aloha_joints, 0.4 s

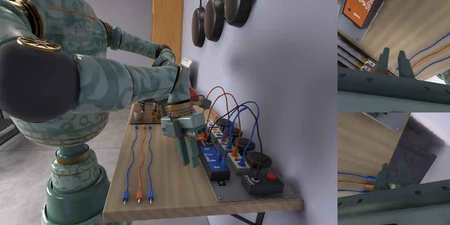R joints 76 43 -88 109 90 -110 52, 479 -224 936, 25 -21 -95, 74 -60 32, 21. L joints 79 30 -95 116 103 -115 75, 388 123 924, 11 17 -98, -77 -61 -19, 21. Torso joints 371. Base. Camera 462 -630 1214, -9 93 -34, 99 11 3
[1.374, 0.521, -1.663, 2.023, 1.793, -2.012, 1.308, 0.19, 1.328, 0.748, -1.528, 1.903, 1.579, -1.913, 0.906, 0.19, 0.371, 0.000, 0.000, 0.000]

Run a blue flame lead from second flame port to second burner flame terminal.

[1.435, 0.474, -1.811, 2.035, 1.989, -2.127, 1.344, 0.19, 1.368, 0.686, -1.675, 1.951, 1.723, -2.136, 0.933, 0.19, 0.371, 0.000, 0.000, 0.000]
